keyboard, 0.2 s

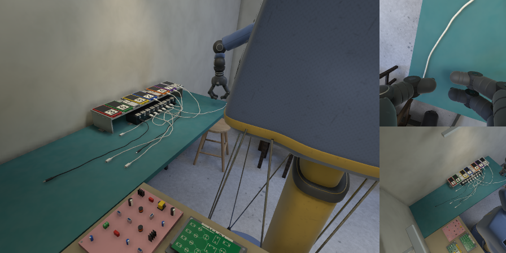R 245 566 1439, 12 99 7, -95 9 31, 20, tips 0 -22 158, 15 20 160, -15 20 160. Base. Camera 629, 3 49 87, 100 -5 0

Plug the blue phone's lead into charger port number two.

> d36 f10 w15 e5 l1 x1
